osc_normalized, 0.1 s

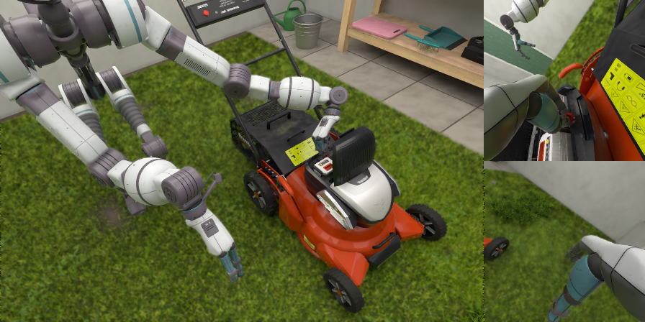R 855 99 551, 0 0 -100, 100 0 0, 119, tips 21 -14 152, 30 130 154, 6 130 155. L 628 749 389, 42 -3 -91, -18 98 -12, 0, tips 21 -48 153, 25 -68 154, 9 -56 79. Camera 1232 -1 1334, -61 32 -72, 54 83 -9

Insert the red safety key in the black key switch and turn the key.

[0.000, 0.000, 0.000, 0.000, 0.000, 0.000, -1.00, 0.000, 0.000, 0.000, 0.000, 0.000, 0.000, 0.000, 0.000, 0.000, -0.001, -0.003, 0.000, 0.000, 0.000, 0.000, 0.99, 0.000, 0.000, 0.000, 0.000, 0.000, 0.000, 0.000, 0.000, 0.000]
